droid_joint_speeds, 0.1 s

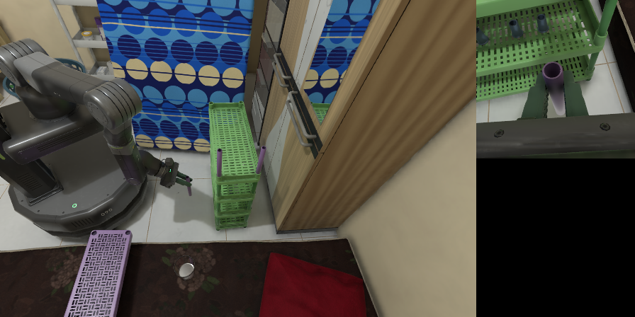R joints 74 91 89 149 53 -1, 338 -435 180, 58 -54 -61, -68 -74 0, 15. Torso joints 174. Camera 69 -959 1055, 47 43 -77, 73 -67 8

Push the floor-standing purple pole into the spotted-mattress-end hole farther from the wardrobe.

[-0.27, -0.44, 0.41, -0.07, -0.08, 0.01, 1.00, 0.000]
